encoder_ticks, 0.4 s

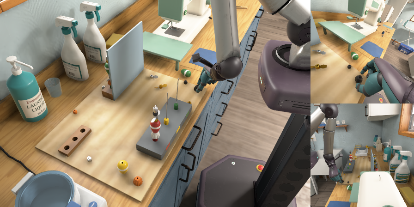R joints 11 57 25 140 68 -66 38, 341 -54 911, 34 0 -94, 0 -100 0, 18, tips 15 23 124, 15 70 126, 6 44 74, -10 40 66, -21 39 59. Torso joints 815. Base. Camera 338 780 1608, 15 -70 -70, -98 -22 0
2171,2702,2331,3636,2818,1299,2477,18,15,23,124,15,70,126,6,44,74,-10,40,66,-21,39,59,815,0,0,2048

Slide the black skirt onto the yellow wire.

2169,2715,2324,3627,2808,1297,2482,18,15,23,124,15,70,126,7,44,74,-10,40,66,-21,39,59,815,0,0,2048
